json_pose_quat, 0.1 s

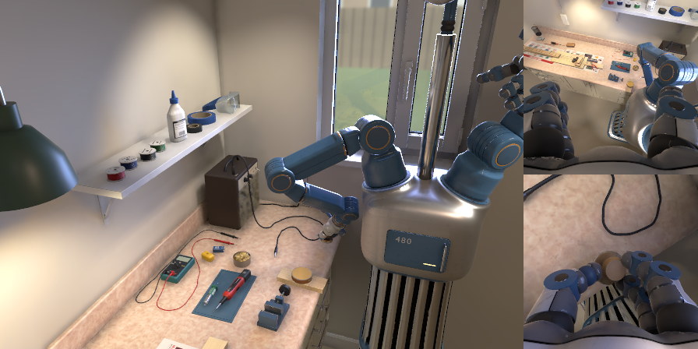R -75 -329 86, -40 -42 -82, -83 54 12, 17, tips 0 -21 115, 18 21 118, -17 17 116. L 283 110 789, 19 -82 -55, -96 -28 9, 115, tips 0 72 116, 15 -71 117, -15 -71 117. Camera 1314 -53 1001, -84 -34 -42, -36 93 -3
{"right": {"position": [-0.075, -0.329, 0.086], "rotation": [0.289, 0.470, -0.829, 0.090], "gripper": 0.017, "thumb": [0.000, -0.021, 0.115], "index": [0.018, 0.021, 0.118], "middle": [-0.017, 0.017, 0.116]}, "left": {"position": [0.283, 0.110, 0.789], "rotation": [0.316, 0.715, -0.512, 0.357], "gripper": 0.115, "thumb": [0.000, 0.072, 0.116], "index": [0.015, -0.071, 0.117], "middle": [-0.015, -0.071, 0.117]}}

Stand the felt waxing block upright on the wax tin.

{"right": {"position": [-0.038, -0.335, 0.110], "rotation": [0.283, 0.533, -0.789, 0.116], "gripper": 0.003, "thumb": [0.000, -0.013, 0.112], "index": [0.014, 0.013, 0.115], "middle": [-0.015, 0.013, 0.115]}, "left": {"position": [0.283, 0.110, 0.788]}}
